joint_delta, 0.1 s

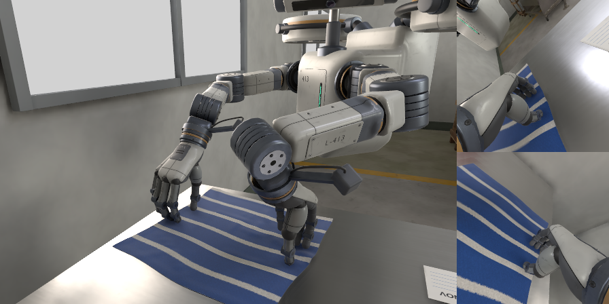R joints 86 -15 -94 48 -110 53 -146, 521 205 915, 0 1 -100, 80 60 0, 40, tips 15 19 124, 21 75 125, 4 74 125, -12 75 122, -27 77 109. L joints 89 61 -98 56 115 -113 -145, 372 402 915, 1 0 -100, 80 61 1, 39, tips 15 -19 125, 21 -73 125, 4 -74 125, -12 -75 122, -27 -77 109. Torso joints 550. Camera 615 790 1220, -30 -91 -29, -95 32 -2

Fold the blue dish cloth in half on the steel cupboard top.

R495497498494500497497501t501500500i500500500m500501500r500500500l500500500 L497499499498498506497502t501500501i500497501m500498501r500500500l500500500
